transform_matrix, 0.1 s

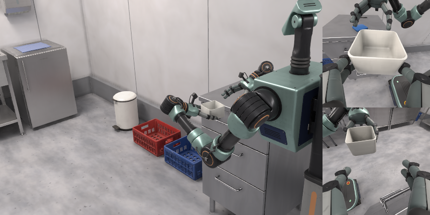R 506 -161 109, 29 75 -59, 94 -34 3, 117, tips 0 -68 146, 12 67 147, -12 66 147. L 511 -1 80, -17 -89 -43, -98 19 0, 84, tips 0 52 145, 12 -49 146, -12 -49 146. Camera -590 1101 809, 74 -55 -40, -62 -79 -6
right matrix: 0.181 0.938 0.295 0.506 0.559 -0.344 0.754 -0.161 0.809 0.029 -0.587 0.109; gripper: 0.117; thumb: 0.000 -0.068 0.146; index: 0.012 0.067 0.147; middle: -0.012 0.066 0.147
left matrix: -0.083 -0.983 -0.166 0.511 -0.426 0.185 -0.885 -0.001 0.901 -0.002 -0.434 0.080; gripper: 0.084; thumb: 0.000 0.052 0.145; index: 0.012 -0.049 0.146; middle: -0.012 -0.049 0.146

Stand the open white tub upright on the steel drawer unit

right matrix: 0.125 0.969 0.211 0.499 0.565 -0.245 0.788 -0.121 0.816 0.021 -0.578 0.116; gripper: 0.116; thumb: 0.000 -0.067 0.145; index: 0.012 0.067 0.146; middle: -0.012 0.065 0.147
left matrix: -0.083 -0.983 -0.166 0.511 -0.425 0.186 -0.886 -0.001 0.902 -0.003 -0.433 0.080; gripper: 0.069; thumb: 0.000 0.028 0.143; index: 0.012 -0.028 0.145; middle: -0.012 -0.029 0.146
